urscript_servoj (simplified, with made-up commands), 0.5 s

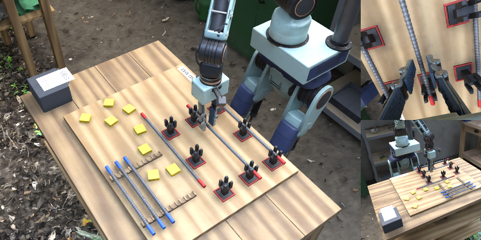R joints 14 33 32 117 -28 38 -54, 447 92 928, 0 0 -100, 100 0 0, 26. Torso joints 406. Base. Camera 1027 765 1893, -39 -55 -73, -82 57 0
servoj([0.2410, 0.5721, 0.5518, 2.0441, -0.4837, 0.6548, -0.9344])
rq_move(207)
set_torso([0.406])
set_base([0.000, 0.000, 0.0000])

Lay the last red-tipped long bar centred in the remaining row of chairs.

servoj([0.2634, 0.5466, 0.5830, 2.0058, -0.4468, 0.7185, -0.9699])
set_base([0.000, 0.000, -0.0001])
